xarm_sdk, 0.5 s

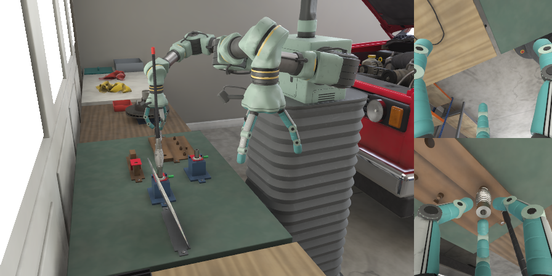R 497 -369 106, 0 1 -100, 16 -99 -1, 34, tips 0 -25 146, 22 12 147, -22 13 147. L 444 442 304, 0 0 -100, 0 -100 0, 142, tips 0 82 147, 71 -41 147, -71 -41 147. Base. Camera 840 1120 617, -34 -87 -35, -93 36 0
right.set_servo_cartesian([496.9, -368.9, 105.9, -179.7, -0.1, 9.1])
right.set_gripper_position(203)
right.move_thumb(0.0, -25.0, 146.4)
right.move_index(21.5, 12.2, 146.8)
right.move_middle(-21.8, 12.6, 146.9)
left.set_servo_cartesian([444.3, 441.8, 303.6, -179.9, 0.1, -0.1])
left.set_gripper_position(850)
left.move_thumb(0.0, 82.0, 146.6)
left.move_index(71.1, -41.0, 146.5)
left.move_middle(-71.1, -41.0, 146.5)
base.move(0.0, 0.0, 0.0)

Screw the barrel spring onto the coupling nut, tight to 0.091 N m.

right.set_servo_cartesian([496.8, -369.0, 101.4, -179.7, -0.1, 9.1])
right.set_gripper_position(144)
right.move_thumb(0.0, -20.0, 146.4)
right.move_index(16.5, 9.2, 146.8)
right.move_middle(-16.8, 9.6, 146.9)
left.set_servo_cartesian([444.2, 441.8, 303.7, -180.0, 0.1, -0.1])
